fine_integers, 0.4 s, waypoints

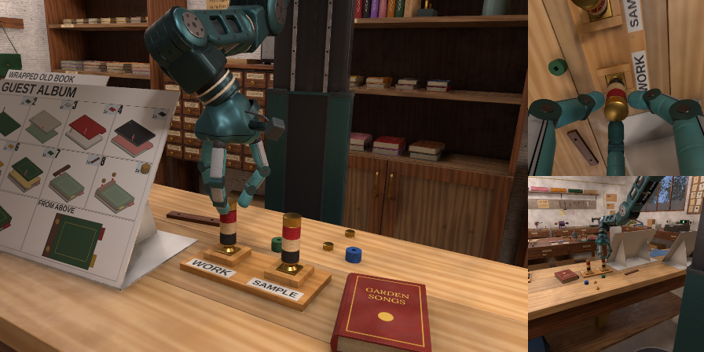R 525 -11 109, 0 1 -100, 54 -84 -1, 30, tips 0 -23 153, 21 12 152, -21 12 153. Base. Camera 1108 205 320, -93 -26 -27, -27 96 3
52538,-1067,10879,-30068,-8905,5,3032,0,-2290,15283,2058,1188,15239,-2053,1185,15272,0,0,0

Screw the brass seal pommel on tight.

52573,-1077,10881,-30083,-8880,-3,863,0,-1610,15136,1377,826,15120,-1400,789,15112,21,1,1
